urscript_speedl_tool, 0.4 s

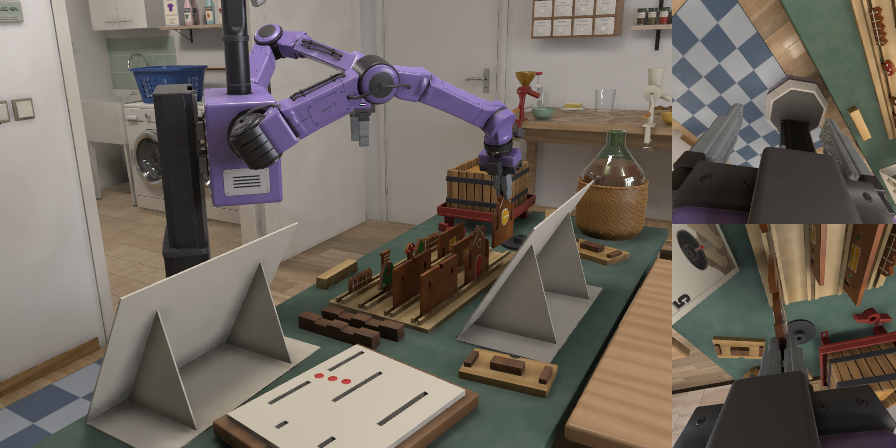R 417 421 1591, 20 95 26, -79 0 61, 8. L 58 316 1879, 0 100 -1, 19 -1 -98, 94. Camera 625, -1 29 96, 100 4 0

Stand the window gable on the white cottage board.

speedl(in_tool([-0.025, -0.008, -0.226, 0.01, 0.01, 0.01]), a=5) # right
rq_move(233) # right
speedl(in_tool([0.000, 0.000, 0.000, 0.00, 0.00, 0.00]), a=5) # left
rq_move(0) # left
